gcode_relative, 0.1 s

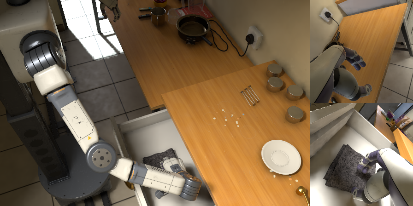R 382 -503 814, 0 20 -98, 1 98 20, 40, tips 15 19 124, 24 74 125, 6 74 125, -10 40 66, -21 39 60. L 418 357 968, 1 0 -100, -73 68 0, 41, tips 15 -19 124, 24 -75 125, 6 -75 125, -10 -41 66, -21 -39 59. Camera 134 -984 2004, 22 56 -80, 93 -37 0

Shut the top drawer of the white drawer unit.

T1 G91 G1 X-2.6 Y0.2 Z12.2 A-0.6 B0.1 C-2.1 S40.0
T2 G91 G1 X0.0 Y0.1 Z0.0 A0.0 B0.0 C0.0 S40.6
